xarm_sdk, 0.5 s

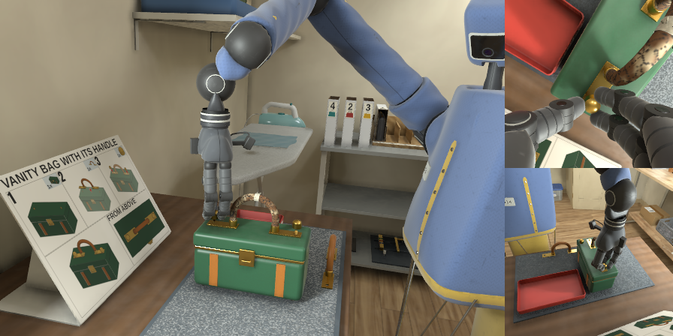R 665 235 170, 0 1 -100, -38 92 1, 7, tips 0 -16 176, 15 15 178, -15 13 177. Camera 497 1051 496, 10 -96 -27, -99 -12 5
arm.set_servo_cartesian([664.5, 234.9, 169.7, 179.6, 0.0, -157.7])
arm.set_gripper_position(39)
arm.move_thumb(0.0, -15.6, 176.3)
arm.move_index(15.2, 15.3, 178.0)
arm.move_middle(-15.2, 12.5, 177.1)

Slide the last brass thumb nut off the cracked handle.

arm.set_servo_cartesian([661.1, 205.1, 172.3, 179.7, -0.2, -185.4])
arm.set_gripper_position(0)
arm.move_thumb(0.0, -6.1, 172.7)
arm.move_index(15.2, 6.9, 175.0)
arm.move_middle(-15.2, 7.0, 175.1)
